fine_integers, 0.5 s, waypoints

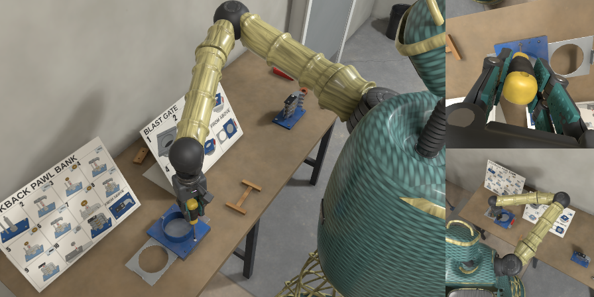R 540 -70 1091, 0 1 -100, 82 57 0, 31. Base. Camera 377 542 2028, 8 -67 -74, -99 -12 0
53970,-7037,109082,-14583,-27737,-80,3087,0,0,0

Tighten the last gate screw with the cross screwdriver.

54973,-7481,113052,-6471,-30732,-32,991,15,1,0
